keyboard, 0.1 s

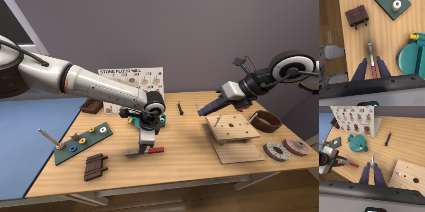R 183 318 309, -43 86 27, 89 34 31, 15. L -81 458 230, -25 97 -3, -11 0 99, 37. Base. Camera 519, 0 67 74, 100 0 0

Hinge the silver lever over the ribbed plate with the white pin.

R> x15 L> f1
